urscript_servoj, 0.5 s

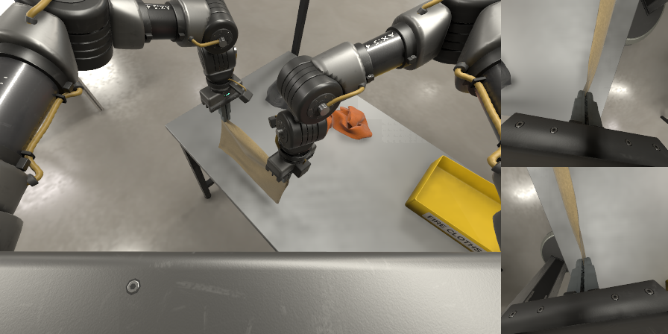R joints 96 10 -113 123 -69 -7 161, 389 -90 202, 0 0 -100, 63 -78 0, 2. L joints 94 3 -114 69 -69 11 17, 594 79 201, 0 0 -100, -64 77 0, 2. Torso joints 864. Base. Head 0 61. Camera 120 2 741, 48 0 -88, 0 -100 0
servoj([1.6709, 0.1807, -1.9640, 2.1381, -1.1975, -0.1190, 2.8030]) # right
rq_move(249) # right
servoj([1.6366, 0.0597, -1.9818, 1.2110, -1.2058, 0.2000, 0.2935]) # left
rq_move(249) # left
set_torso([0.864])
set_base([0.000, 0.000, 0.0000])
set_head([0.0010, 1.0647])

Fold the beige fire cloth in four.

servoj([1.6717, 0.1863, -1.9645, 2.1512, -1.1980, -0.1256, 2.8100]) # right
rq_move(255) # right
servoj([1.6377, 0.0538, -1.9803, 1.2132, -1.2085, 0.1965, 0.2999]) # left
rq_move(255) # left
set_base([0.000, 0.000, -0.2319])
